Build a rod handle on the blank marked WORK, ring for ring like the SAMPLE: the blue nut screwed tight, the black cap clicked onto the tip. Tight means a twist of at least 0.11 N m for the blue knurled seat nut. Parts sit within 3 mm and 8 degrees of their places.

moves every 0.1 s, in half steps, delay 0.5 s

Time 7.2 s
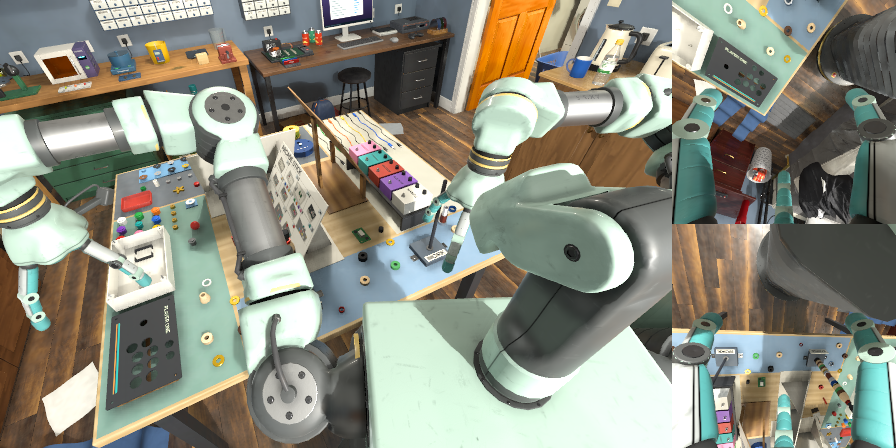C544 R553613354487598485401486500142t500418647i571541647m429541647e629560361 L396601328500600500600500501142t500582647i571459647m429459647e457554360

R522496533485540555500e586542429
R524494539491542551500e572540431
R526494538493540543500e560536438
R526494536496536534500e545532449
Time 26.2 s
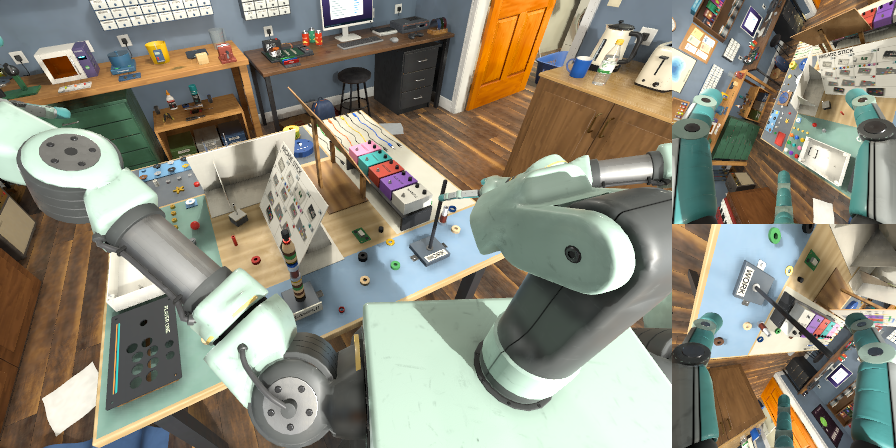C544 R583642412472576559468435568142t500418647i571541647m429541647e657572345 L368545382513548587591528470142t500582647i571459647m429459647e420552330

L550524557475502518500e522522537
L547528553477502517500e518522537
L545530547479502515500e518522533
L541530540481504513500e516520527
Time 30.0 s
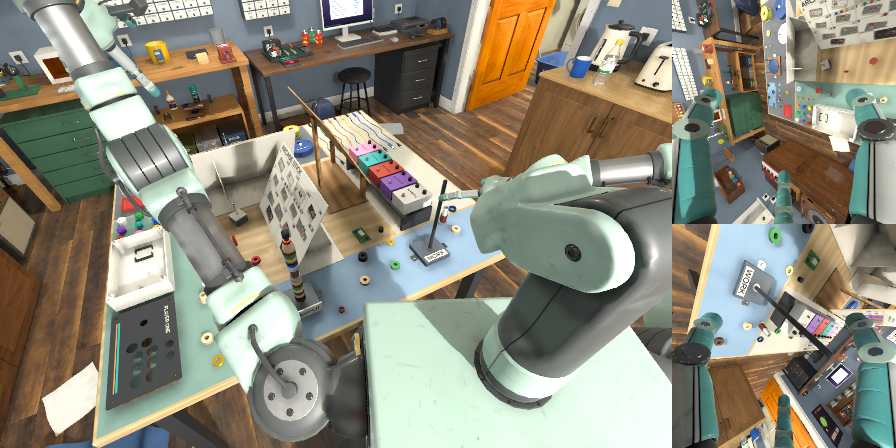C544 R583642412472576559468435568142t500418647i571541647m429541647e657572345 L396543415481573566571556459142t500582647i571459647m429459647e431560348

L596510524495518516500e498496496
L596528524491520515500e498498496
L596548524487520513500e496500496
L591564520481520509500e498498496
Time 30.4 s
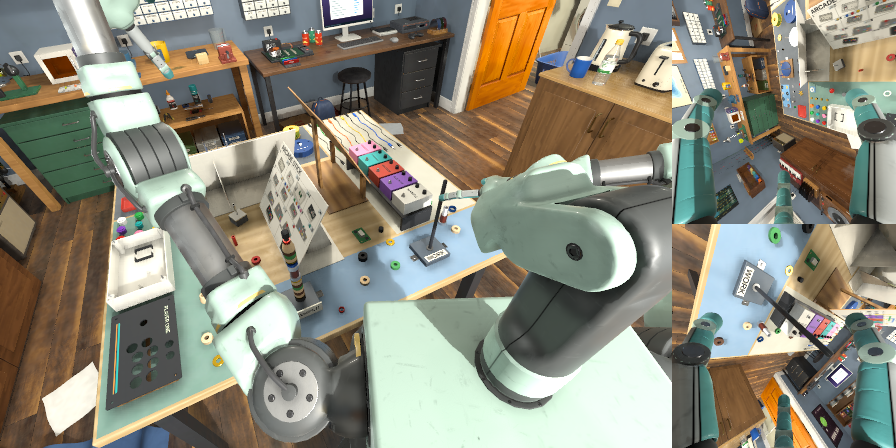C544 R583642412472576559468435568142t500418647i571541647m429541647e657572345 L407535418477566571562566458142t500582647i571459647m429459647e431558347

L585580515476518507500e496502494
L579594507472518504500e496504496
L570606502470516502500e496504498
L562614494468512498500e496502498
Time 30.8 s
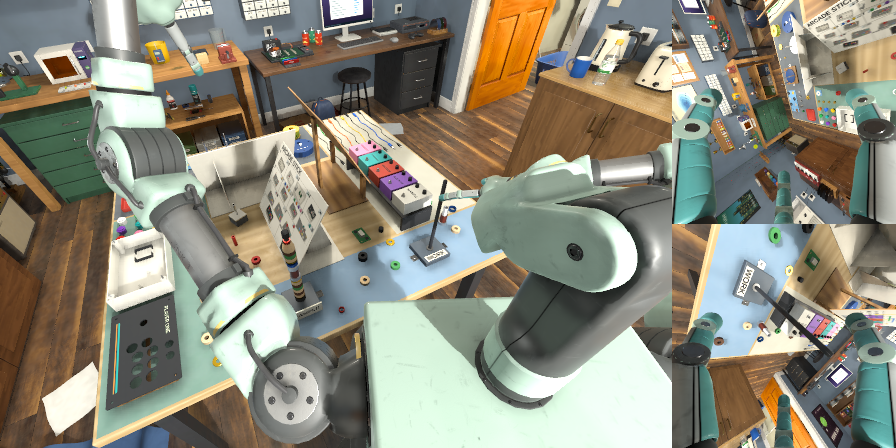C544 R583642412472576559468435568142t500418647i571541647m429541647e657572345 L423536423478565572550571451142t500582647i571459647m429459647e430558346

L551620487466508496500e496502498
L543620477464506496500e496504498
L534616472464504494500e496504498
L526612466466502494500e496504498
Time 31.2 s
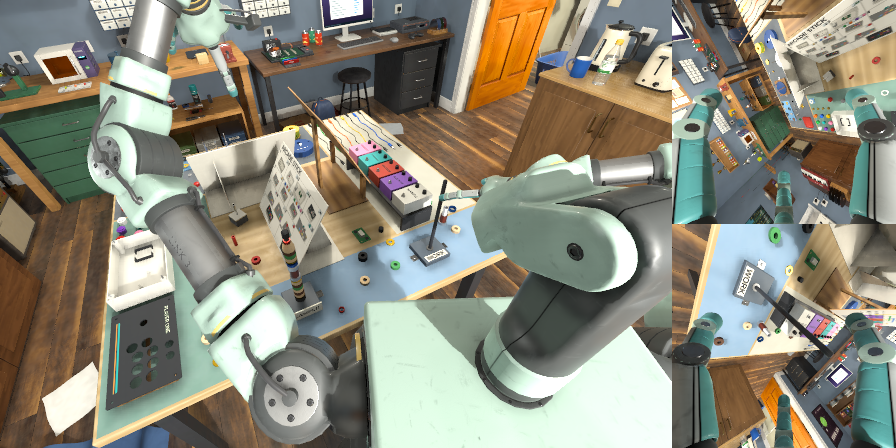C544 R583642412472576559468435568142t500418647i571541647m429541647e657572345 L440551427482574564539565435142t500582647i571459647m429459647e428558344

L520604463465500492500e496504498
L513594459467498492500e496506500
L510584459471496492500e496506502
L508574461476496493500e498504502
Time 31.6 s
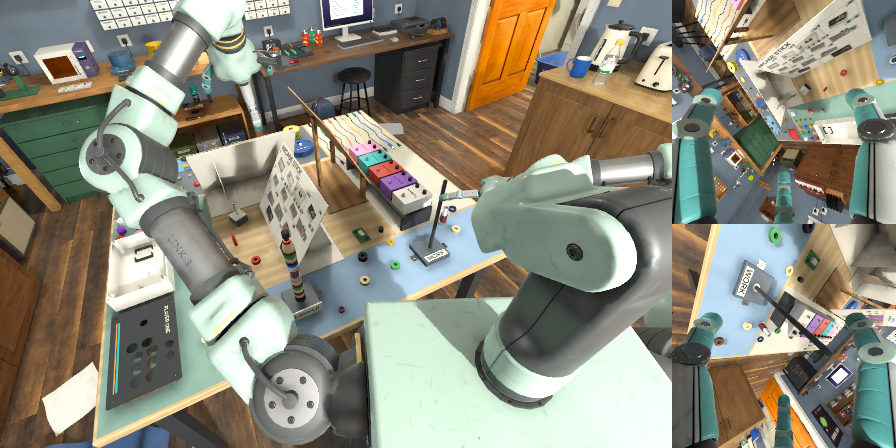C544 R583642412472576559468435568142t500418647i571541647m429541647e657572345 L448570425486585551536553423142t500582647i571459647m429459647e426558343

L506562466478496495500e500504502
L504546470482496495500e502502504
L503534476486496497500e502502504
L503522482492498497500
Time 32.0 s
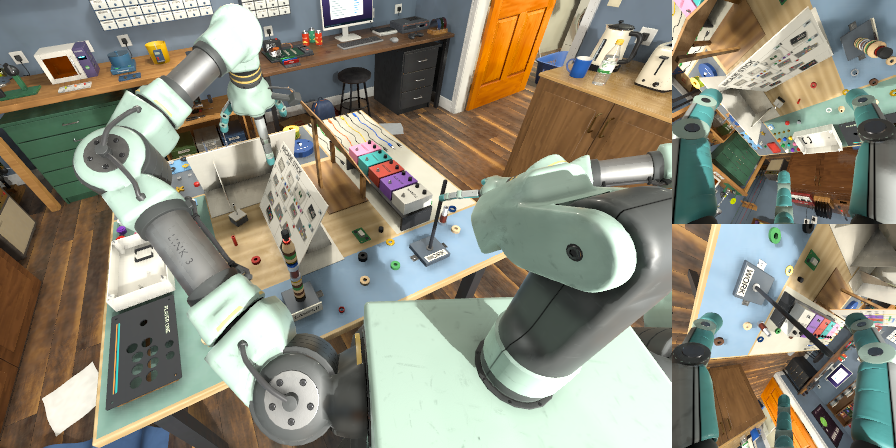C544 R583642412472576559468435568142t500418647i571541647m429541647e657572345 L452589419489594533538535414142t500582647i571459647m429459647e425558342

L501510490496498498500
hold
hold
hold
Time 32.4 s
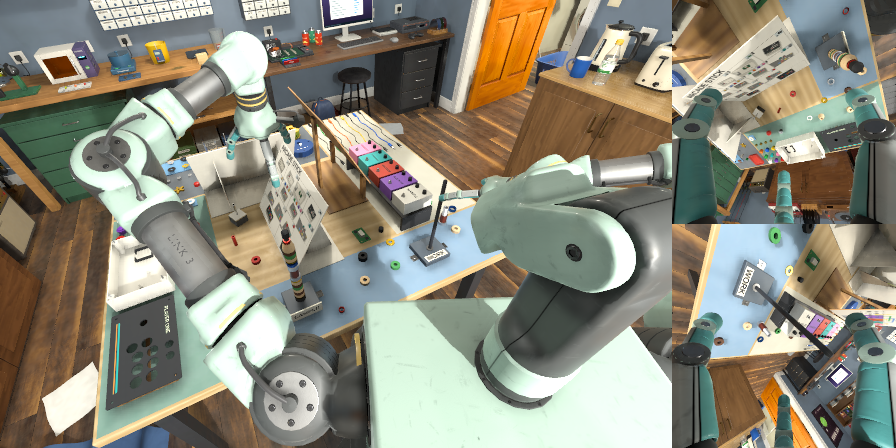C544 R583642412472576559468435568142t500418647i571541647m429541647e657572345 L453601413492598519541521411142t500582647i571459647m429459647e424559341

hold
hold
L498496498
hold
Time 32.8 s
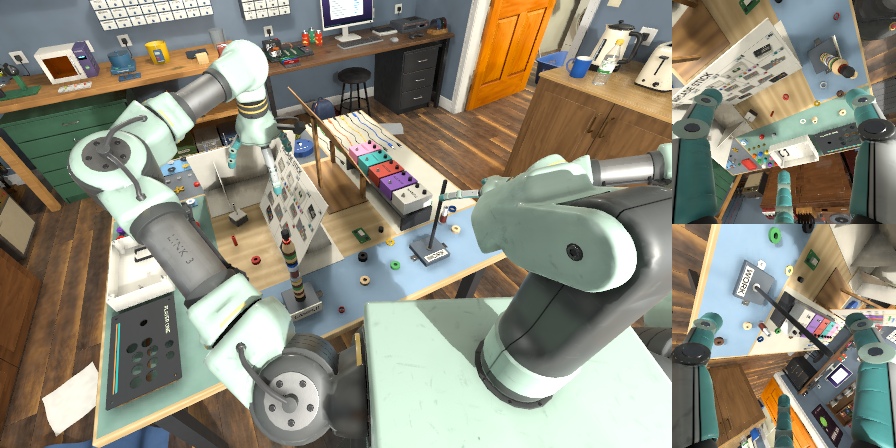C544 R583642412472576559468435568142t500418647i571541647m429541647e657572345 L453605411493599516543517411142t500582647i571459647m429459647e423559340

hold
hold
L500498498
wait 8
L490514493498502500500t500496500i496502500m504502500
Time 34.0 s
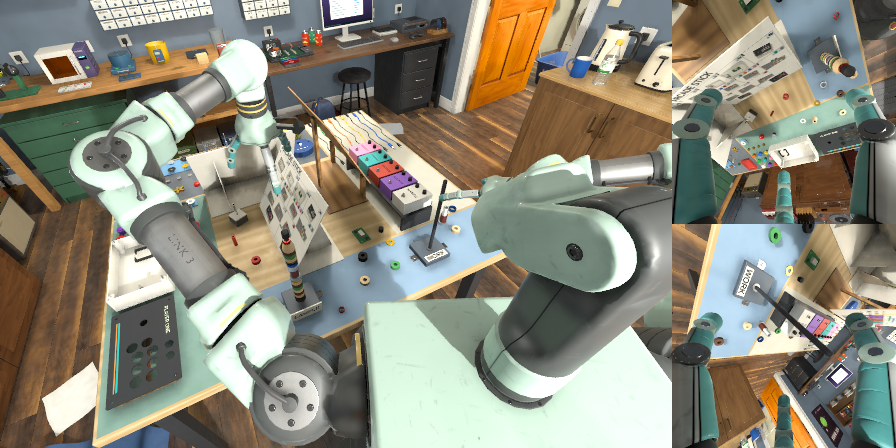C544 R583642412472576559468435568142t500418647i571541647m429541647e657572345 L453604411493599516543517411142t500582647i571459647m429459647e423559341

L479534487498504500500t500488500i490506500m510506500
L465562482496506498500t500488500i490506500m510506500
L455578479496506498500t500491500i491505500m509505500
L444596473496508498500t500494500i491505500m509505500
L438608472496508498500t500495500i490506500m510505500
L436614470494508498500t500495500i491505500m509505500
L434616470494508498500t500493500i490506500m509506500
L434616468494510498500t500492500i490506500m510506500
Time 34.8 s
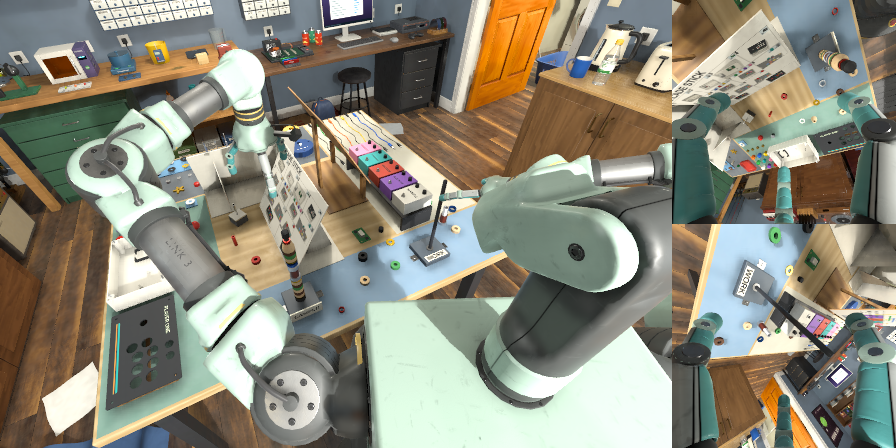C544 R583642412472576559468435568142t500418647i571541647m429541647e657572345 L450610410493599514541516410127t500571647i562464647m438464647e420562339

L434616468496510498500t500492500i490506500m510506500
L436616468496510498500t500492500i490506495m510506496
L436616470496510498500t500492500i490506491m510506491
L434616470494510498500t500492500i489506487m511506487
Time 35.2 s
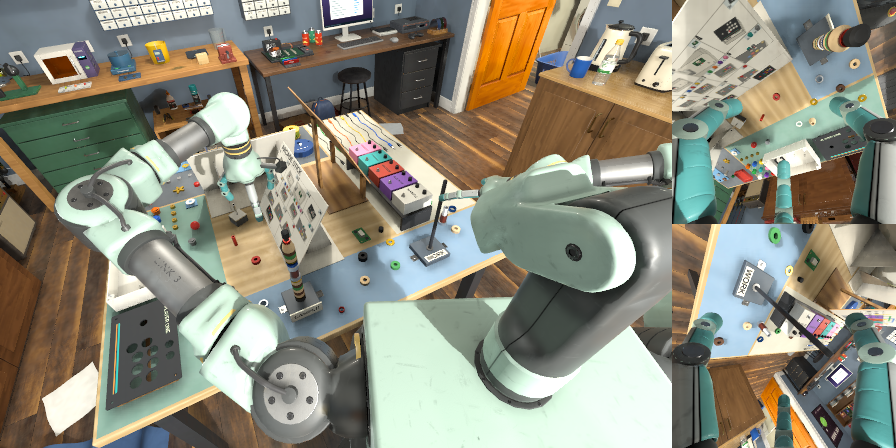C544 R583642412472576559468435568142t500418647i571541647m429541647e657572345 L440628406495599512537513408105t500564647i551471647m449470647e412574335

L434616470494508498500t500489495i494503493m509505490
L436616470494508498500t500488491i497502495m503502495
L440618470496508498500t500489488i498501497m502501498
L448620469496510498500t500489493i497502498m502501498
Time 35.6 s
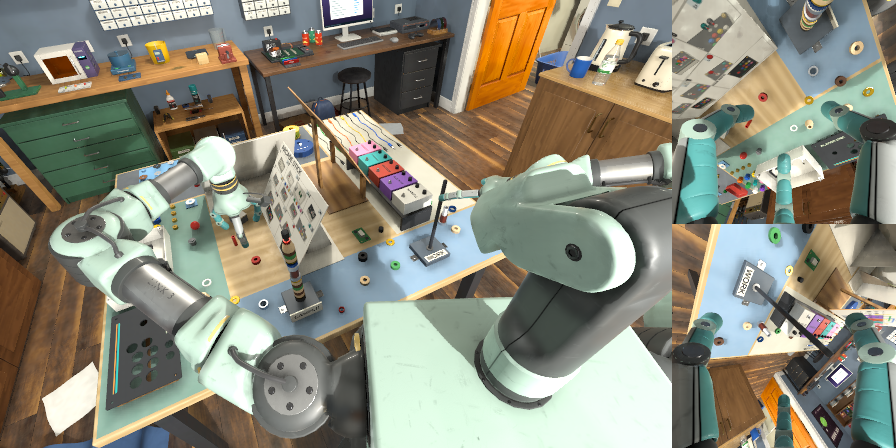C544 R583642412472576559468435568142t500418647i571541647m429541647e657572345 L428648401497600508532509406079t500554647i538478646m461478646e405586329

L458620471496510498500t500489499i489506494m512507494e504546508
L474612476496510500500t500501501i499500500m500500501e511538519
L487600481496508500500t500502497i503499501m497498502e513540521
L497576486498506500500t500501497i502499501m498499501e513534521
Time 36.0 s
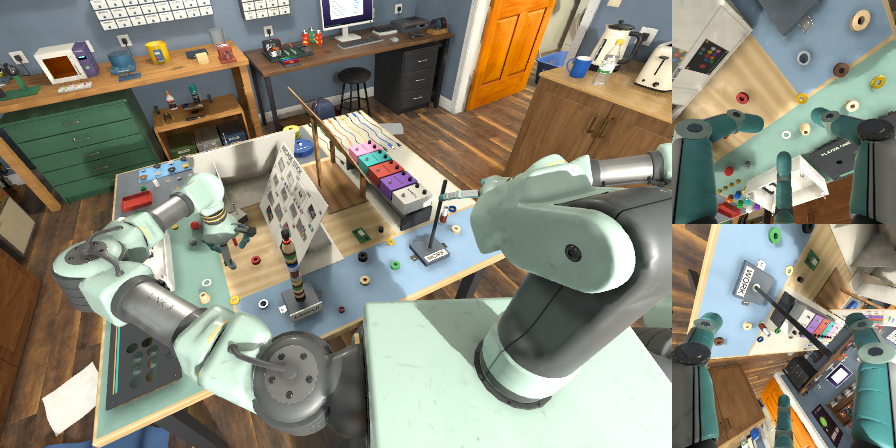C544 R583642412472576559468435568142t500418647i571541647m429541647e657572345 L417669396498600505527505404053t500540642i528484634m473484633e402596325

L501554488498504500500t500499497i503499501m498499500
L503530492
L504516494
L504508496
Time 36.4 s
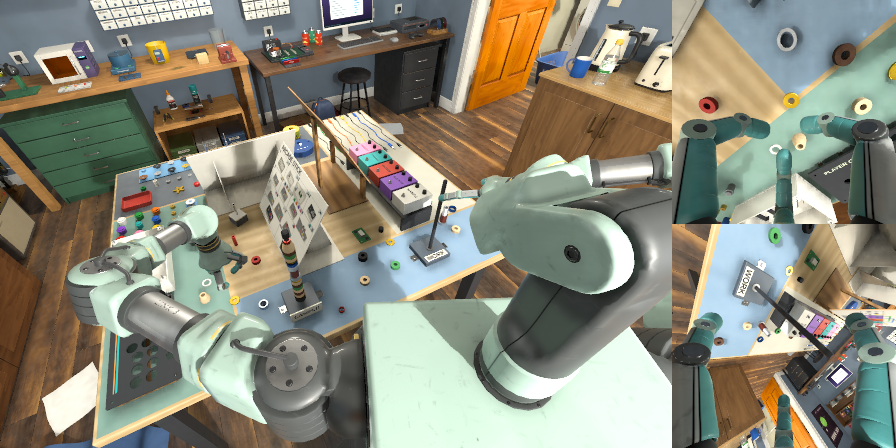C544 R582642412472576559468435568142t500418647i571541647m429541647e657572345 L409690391500600501521501402035t500529637i521488630m479488630e402604325

hold
hold
hold
hold
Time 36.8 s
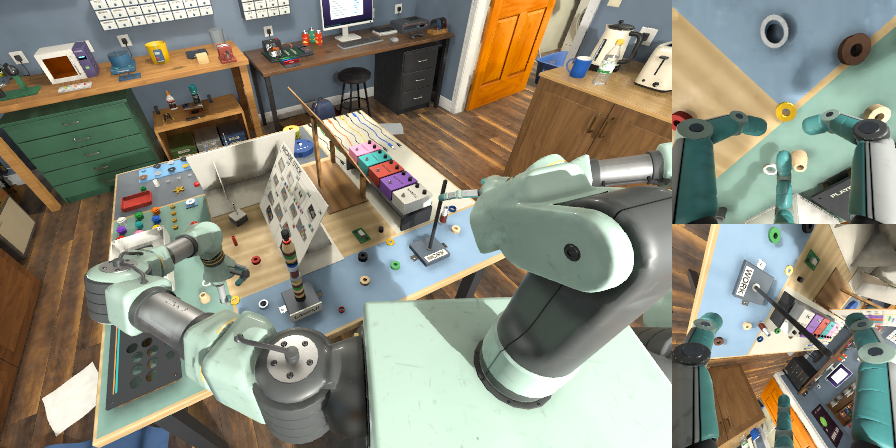C544 R582642412472576559468435568142t500418647i571541647m429541647e657572345 L408702389500600500518500402043t500530633i526485632m475486632e404609327

L502516498
L502534496
L502546496
L502546498
L502538500
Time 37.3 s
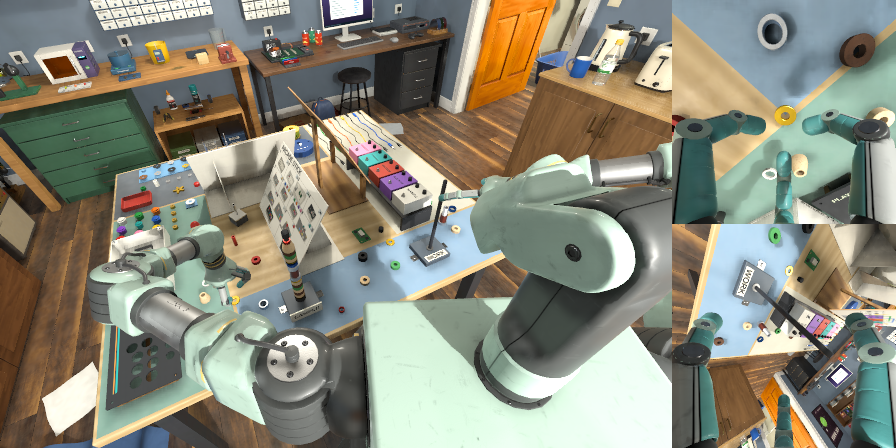C544 R583642412472576559468435568142t500418647i571541647m429541647e657572345 L408703389500600500518500402044t500530632i526485632m474485632e404609327

L502528498
hold
hold
hold
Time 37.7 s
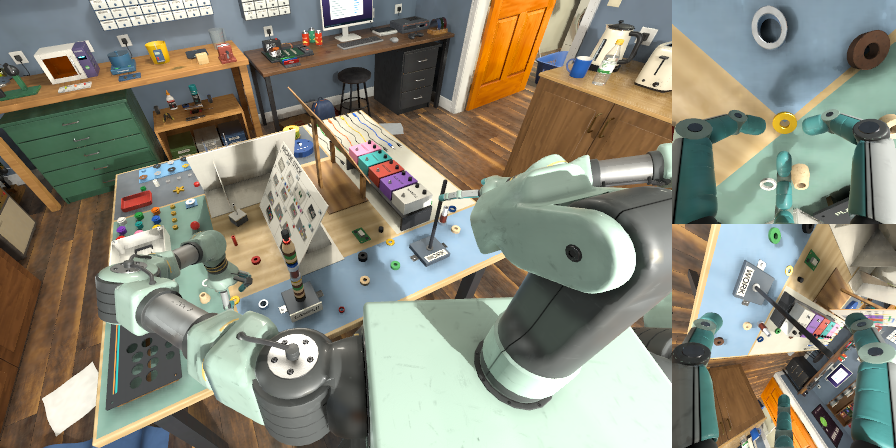C544 R583642412472576559468435568142t500418647i571541647m429541647e657572345 L409709389500600500518500402044t500530632i526485632m474485632e405612329

hold
hold
Lt500494500i496502500m504502500
hold
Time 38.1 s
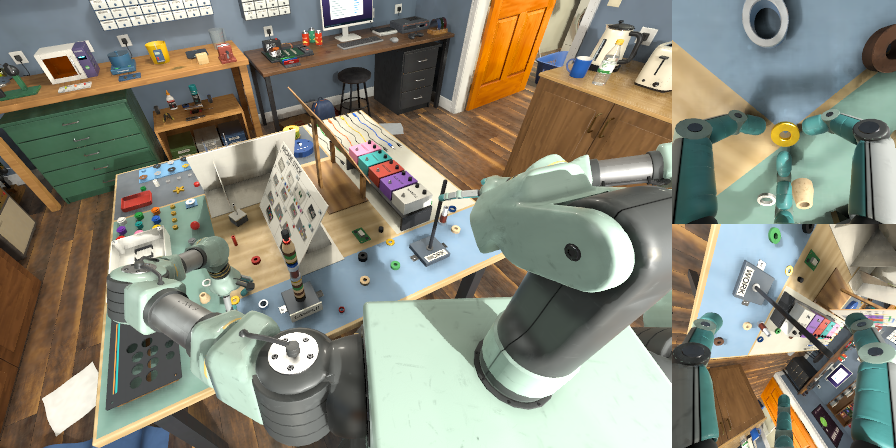C544 R583642412472576559468435568142t500418647i571541647m429541647e657572345 L409715389500600500518500402044t500530632i526485632m474485632e407615330

Lt500495500i496502500
Lt500497500i496502500m504502500
Lt500497500i496502500m504502500
Li496502500m504502500
Lt500497500i496502500m504502500
Lt500497500i496502500m504502500
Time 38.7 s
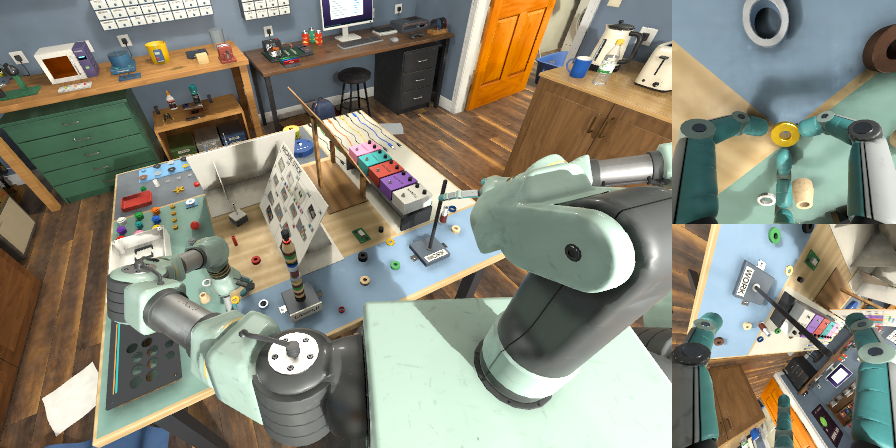C544 R583642412472576559468435568142t500418647i571541647m429541647e657572345 L409714389500600500518500402036t500525632i523487632m478487632e407615330

L502498498t500501499i499501499m501501499
L502498498500500498500t500499498i496502497m503502497
Lt500498498m504503497
Lm504502498
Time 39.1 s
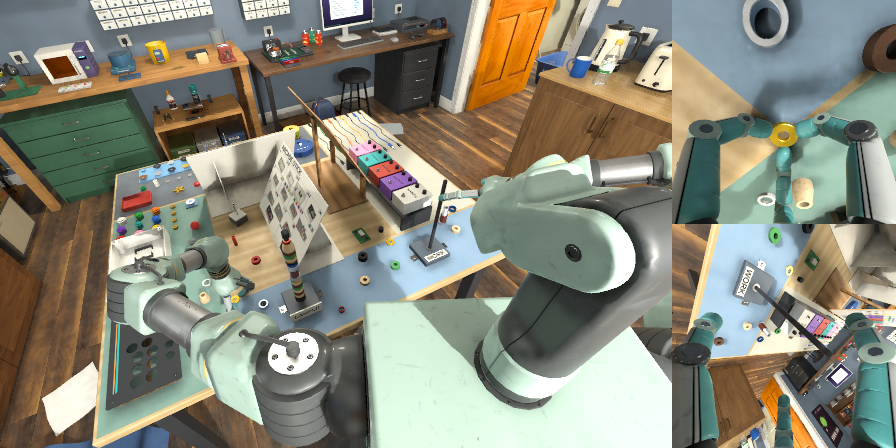C544 R583642412472576559468435568142t500418647i571541647m429541647e657572345 L409714389500600500518500402027t500522633i519489633m482489632e407615330

Li496502498
Lt500497499i495503498m505502498
Lt500496498i495503497m506503497
Li494503497
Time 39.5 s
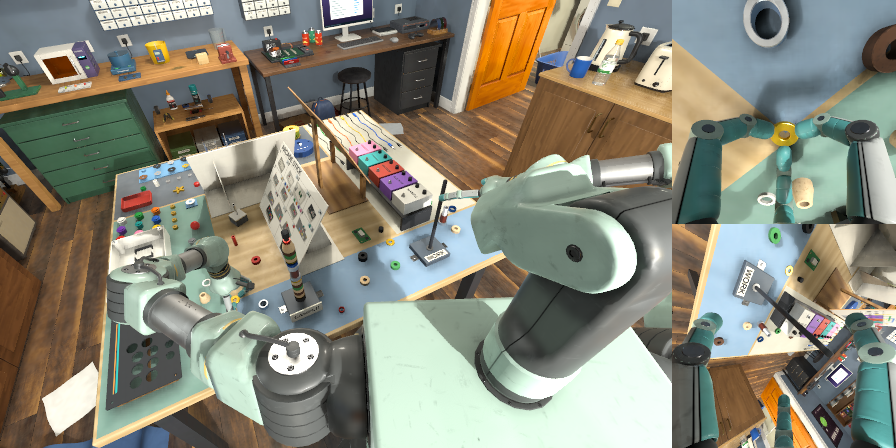C544 R583642412472576559468435568142t500418647i571541647m429541647e657572345 L409714389500600500518500402026t500522632i518490632m482490632e407615330

R501498490 L502488498
R502498474 L502470498
R503498454 L502444502500502500500i495504497
R502496438 L504422506500506500500t500496498
R502498428e525520480 L505404514500512500500
R501498426e525524480 L507388520500518500500
R504500432 L508376528500524500500
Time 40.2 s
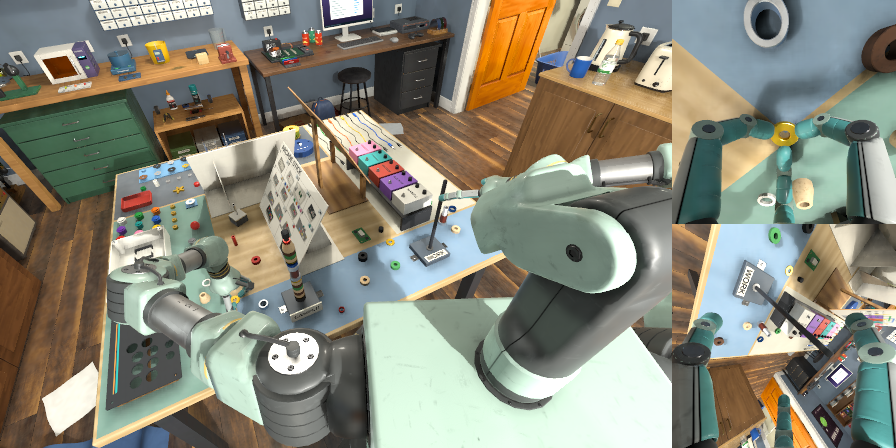C544 R583642411472576559468435568142t500418647i571541647m429541647e657572345 L409714389501600500518500402025t500522632i517490632m482490632e406615330

R503498444 L508370530500526500500e501448510
R502498460 L508368532500528500500
L508370530500528500500
L510370529500528500500
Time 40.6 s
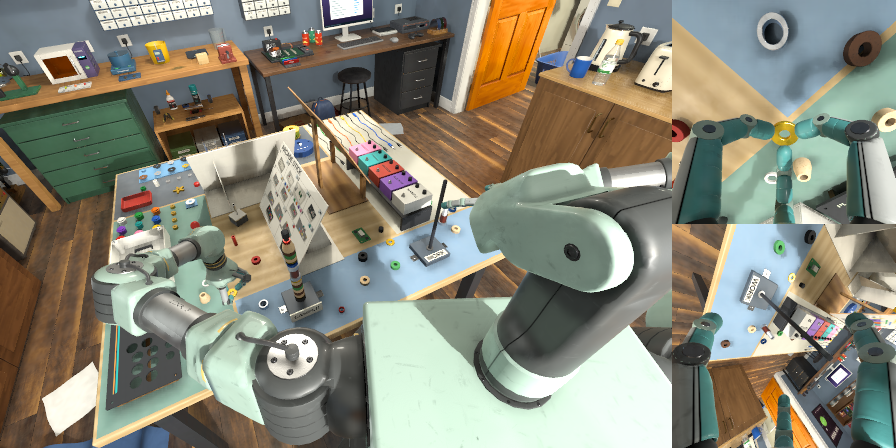C544 R583642403472576559468434568142t500418647i571541647m429541647e660573342 L409703390501600500515500401025t500522632i517490632m482490632e404610328

L510370529500526500500
L510368531500526502500
L508368532500526502500
L508368532500526500500
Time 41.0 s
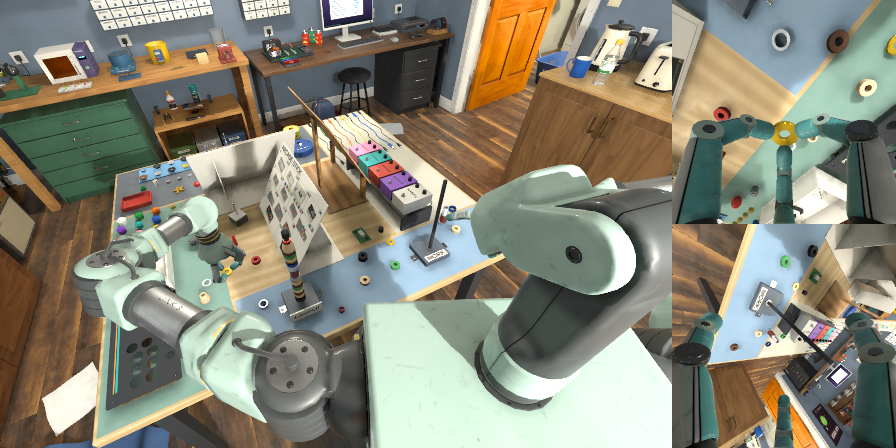C544 R583642393472576559468435568142t500418647i571541647m429541647e664576339 L410682395501600500500500400025t500522632i517490632m482490632e403601327

L508370530498526500500
L510378527498526500500
L509390523500522500500
L507408520500518500500
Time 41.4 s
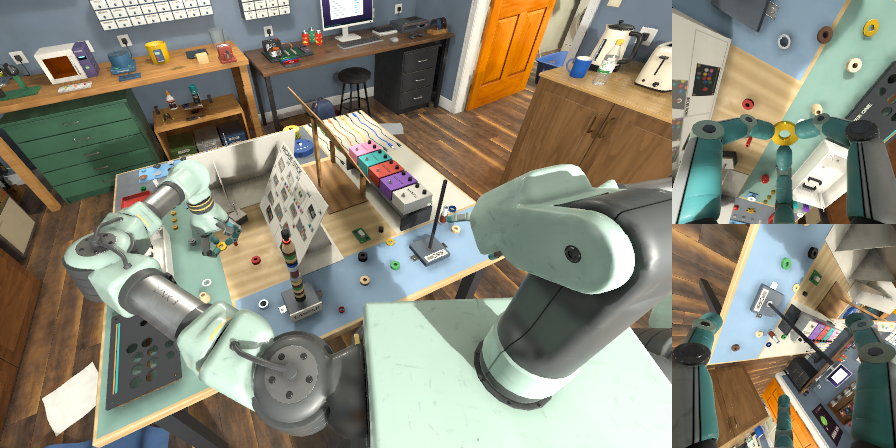C544 R583642392472576559468435568142t500418647i571541647m429541647e664576339 L411660401501600500484500401025t500522632i517490632m482490632e405594330

L505428514500514500500
L504450508500510502500i495505497
hold
L502488500
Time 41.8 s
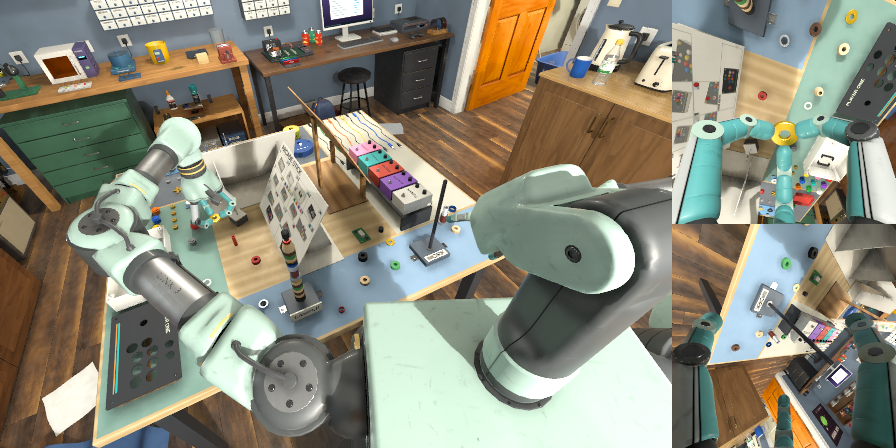C544 R583642392472576559468435568142t500418647i571541647m429541647e664576339 L412638406501600500469500405025t500522632i517490632m482490632e410585336

hold
hold
hold
L502498496 B501498501
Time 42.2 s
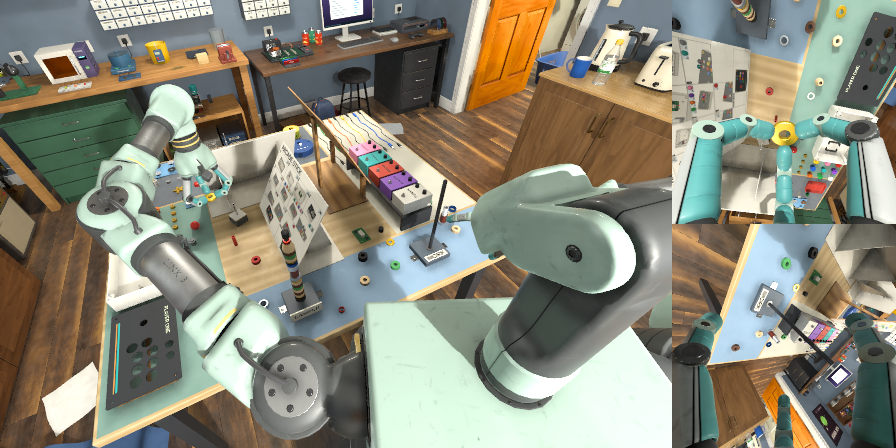C544 R583642392472576559468435568142t500418647i571541647m429541647e664576339 L413625410501600500460500408025t500522632i517490632m483490632e414579340

B502494503
B504487506
B507479509
B510471513
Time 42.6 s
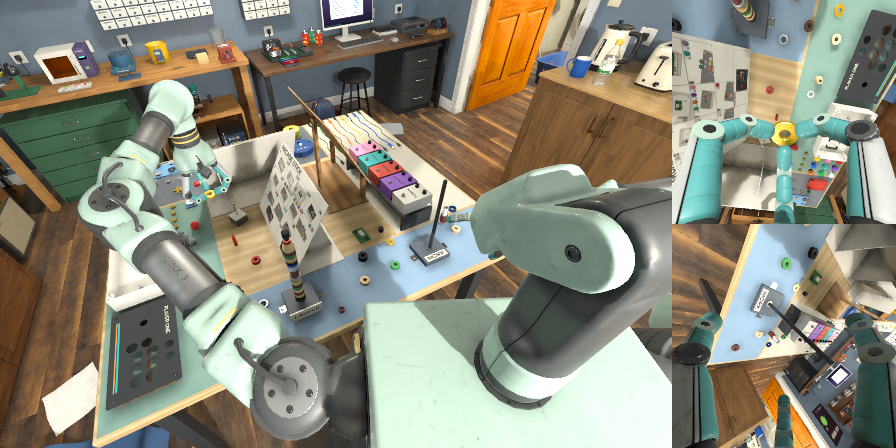C544 R583642392472576559468435568142t500418647i571541647m429541647e664576339 L413623410500600500459500409025t500522632i517490632m483490632e415578340

B512465516
B514458518
B516453521
B518448523
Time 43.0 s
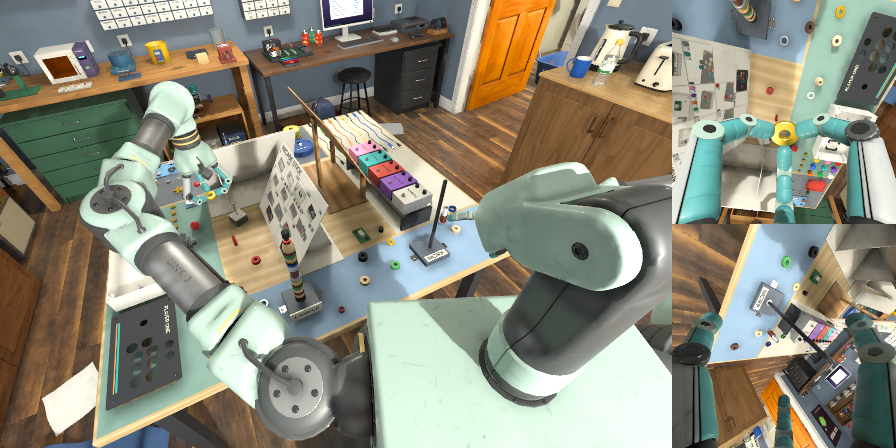C544 R584641393472576559467435568142t500418647i571541647m429541647e666576341 L414624409500600500460500408025t500522632i517490632m483490632e417578340

B520443525
Li496506496 B522439527
B523436529
B524433530
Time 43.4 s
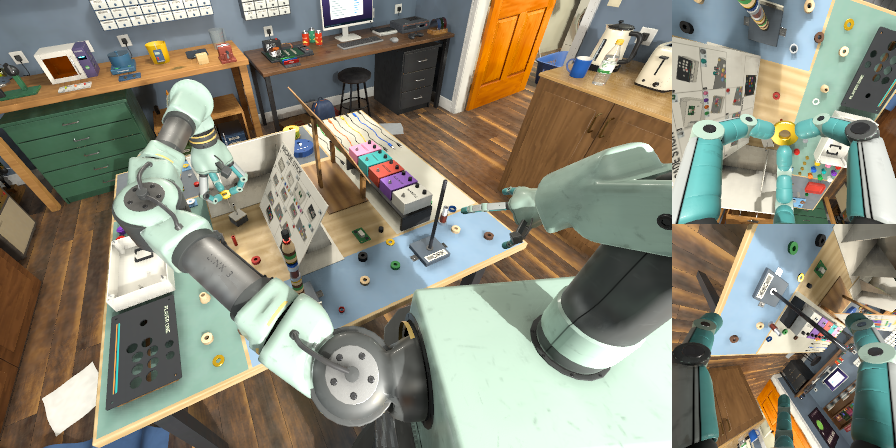C544 R597642403468576557463435566142t500418647i571541647m429541647e681576355 L426624409500600500465500406025t500522632i517490632m483490632e432578340

B524431531
B525431531
Li494503496 B525431531
B524431531
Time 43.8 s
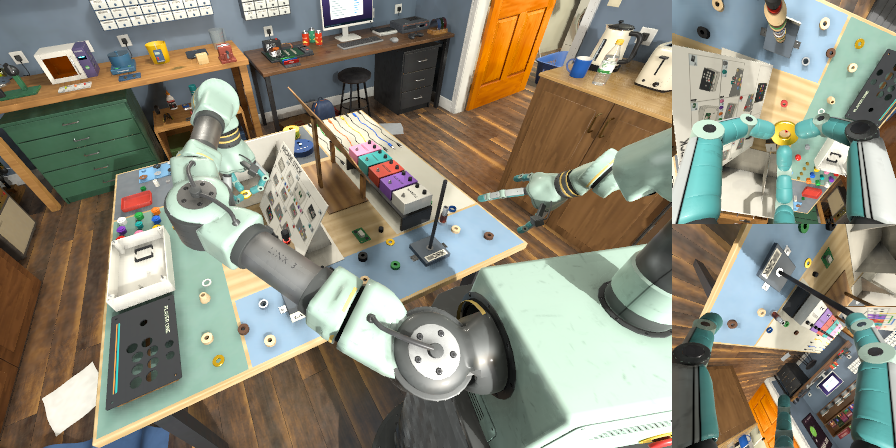C544 R611642416464576554458435563142t500418647i571541647m429541647e700576376 L441624409500600500473500404025t500522632i518491632m483490632e453578341

B524432531
B523435530
B522438528
Li494502497m506503497 B521441526
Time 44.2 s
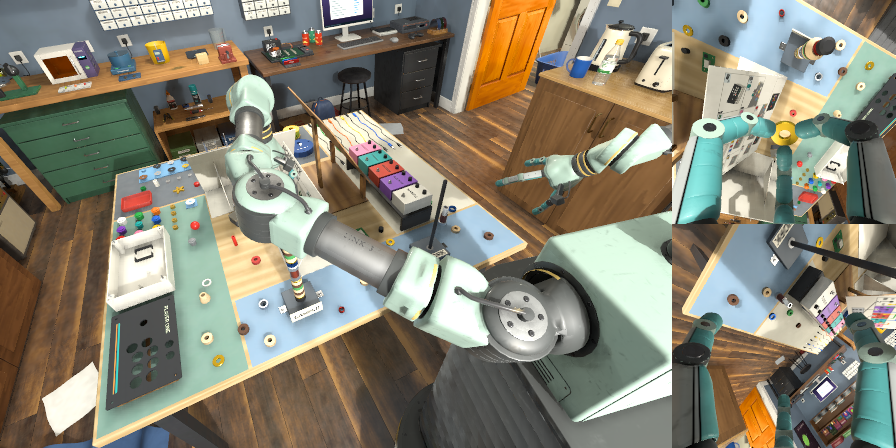C544 R627642433459576551452435559142t500418647i571541647m429541647e718576401 L458623411500600500482500402025t500522632i519492632m483490632e476578344

B519445524
B517450522
B515456520
B513462517
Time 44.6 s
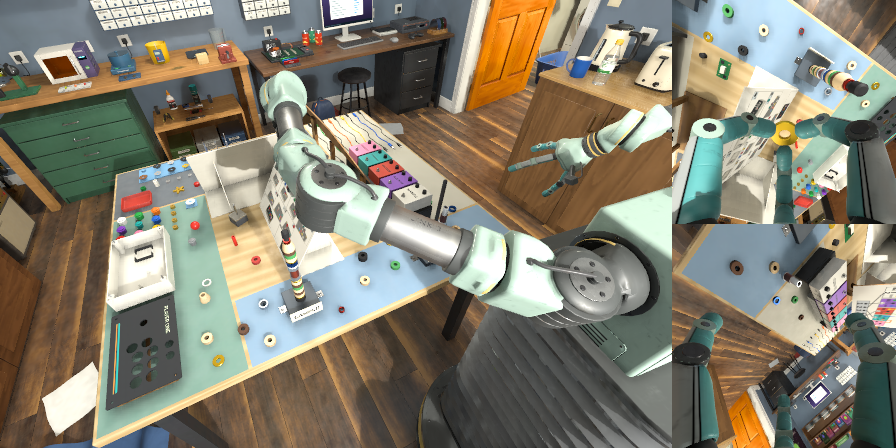C544 R639642449455576547448435555142t500418647i571541647m429541647e731576421 L472623413500600500490500401025t500522632i519492632m482490632e493578347

B511469514
B509475511
B506483508
Li493501497m506504497 B503490505
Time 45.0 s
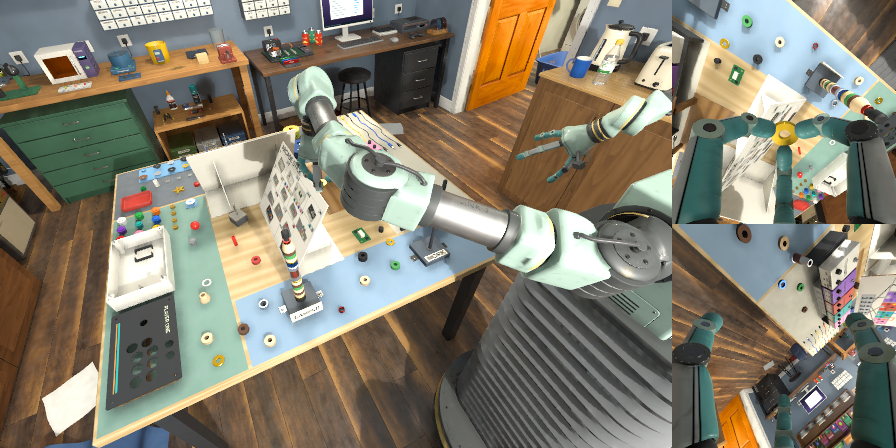C544 R650642464452576544444435551142t500418647i571541647m429541647e743576443 L486623417500600500497500400025t500522632i518492632m482490632e511578352

hold
hold
hold
hold
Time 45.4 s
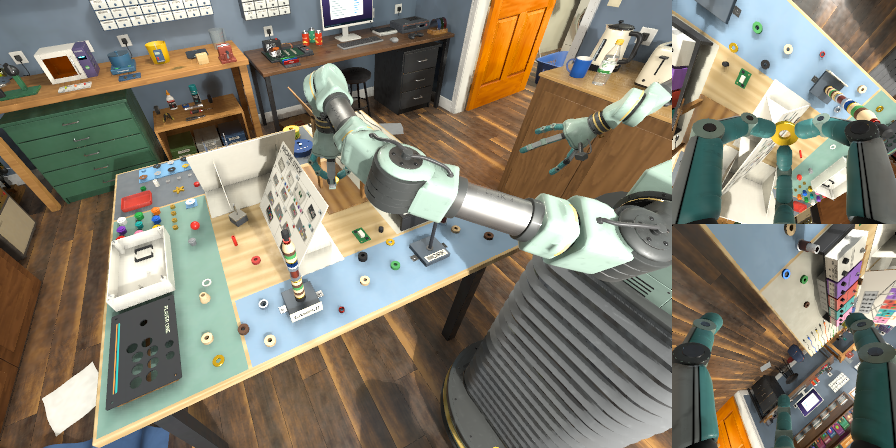C544 R655642473450576542442435549142t500418647i571541647m429541647e749575457 L492623419500600500501500400025t500522632i518492632m482490632e521578356

hold
hold
hold
hold
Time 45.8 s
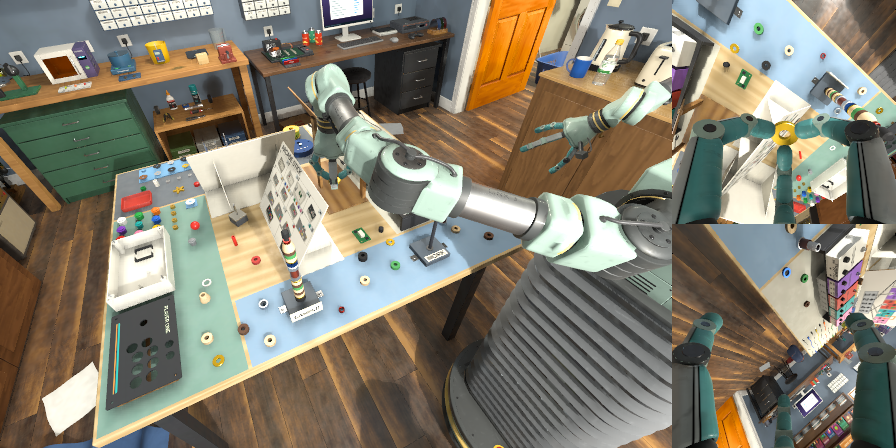C544 R654642473450576542442435548142t500418647i571541647m429541647e750576459 L493624419500600500501500400025t500521632i518491632m482491632e523578356

hold
hold
hold
hold
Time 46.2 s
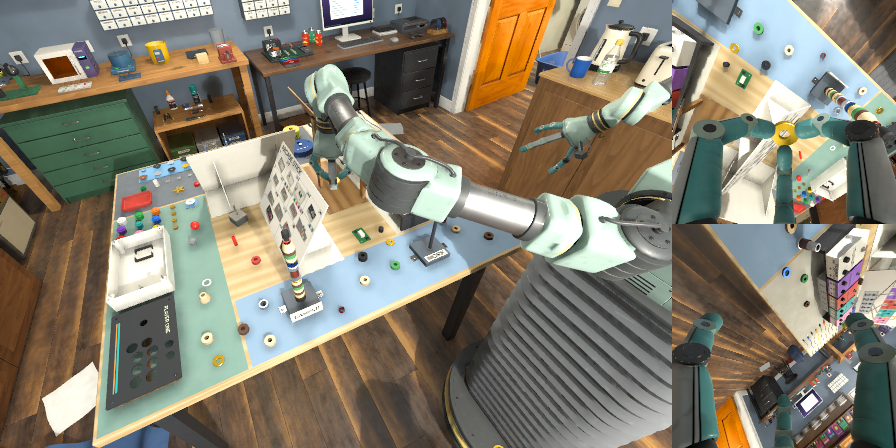C544 R655642474450576542442435549142t500418647i571541647m429541647e750576459 L493624419500600500501500400025t500521632i518491632m482491632e523578356

Rt500503500i497498500m503498500
Rt500504501i493496502m507496502
Rt500526507i480489506m520489506
Rt500529507i480489505m520489505
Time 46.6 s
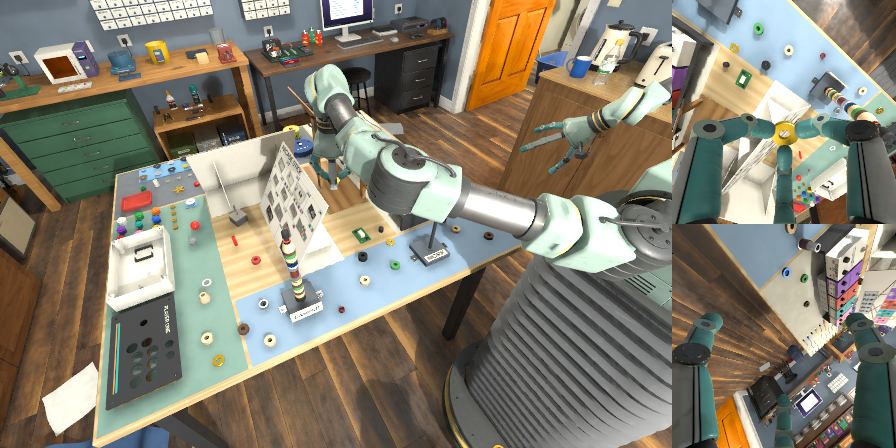C544 R654642474450576542442435549142t500418647i571541647m429541647e750576459 L493624419500600500501500400025t500521632i518491632m482491632e523578356

Rt500530504i482490503m518490503 Li494501497m506504496
Rt500534498i489493500m511493500
Rt500536493i492495499m508495499
Rt500535488i493496499m507496499
Rt500532483i493496498m507496498
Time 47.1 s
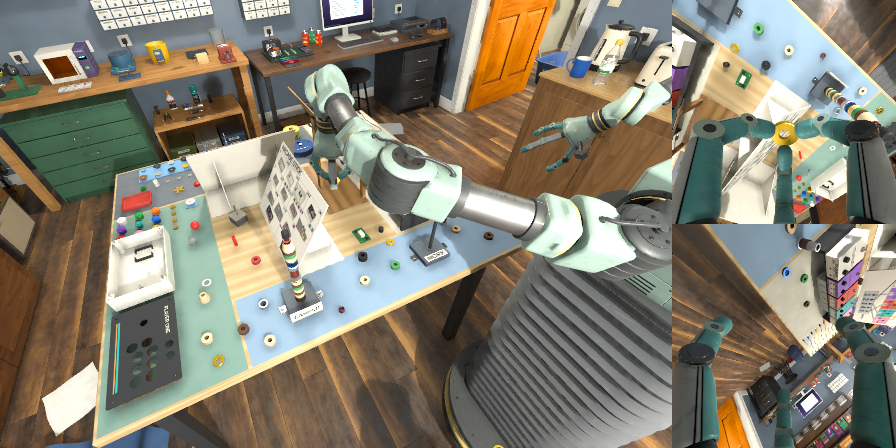C544 R655642474450576542442435549117t500435652i558534651m442534651e750576459 L493624419500600500501500400025t500521632i518491632m482491632e523578356

Rt500529479i494496498m506496498
Rt500525476i494497497m506497497
Rt500520479i494497497m506497497
Rt500516482
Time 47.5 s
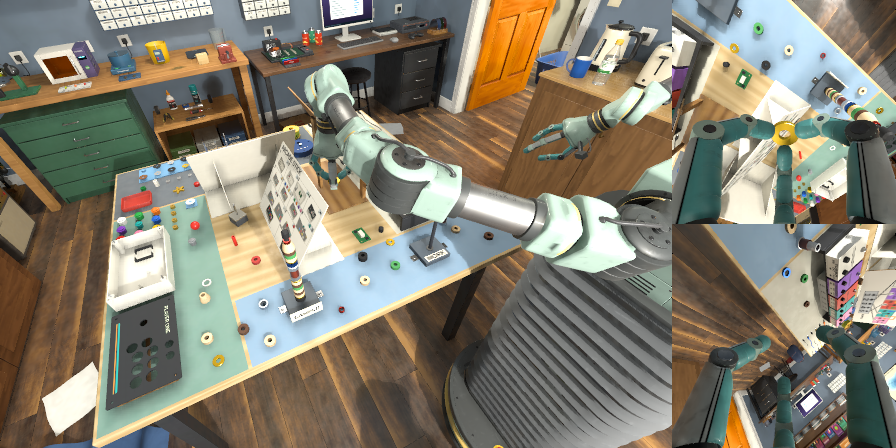C544 R655642474450576542442435549063t500479649i543525651m457525651e750576459 L493624419500600500501500400025t500522632i517490632m482491632e523578356

Rt500508483 L504500498
Rt500503491i499499499m501499499 L514512501
Rt500500496 L526528504
Rt500499496 L541548510
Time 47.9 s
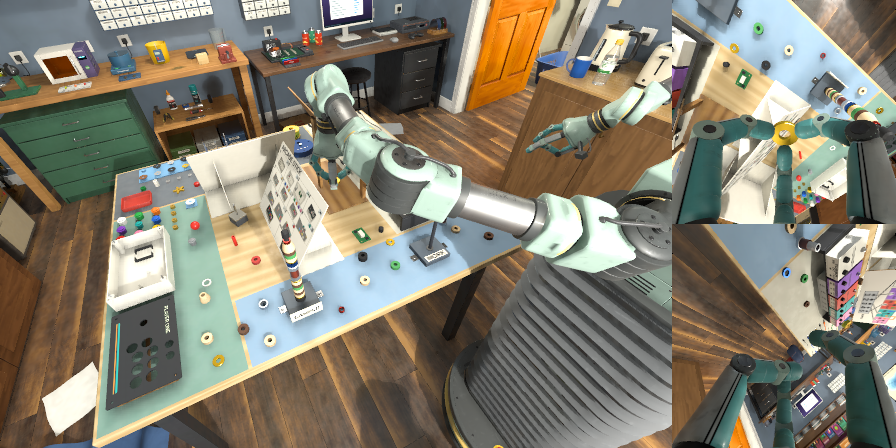C544 R655642474450576542442435549049t500520619i533519648m467519648e750576459 L493624419500600500501500400025t500521632i517490632m482491632e523578356

L551564513i496503497m507504495
Rt500500496 L559582516
L563594520
L561606518
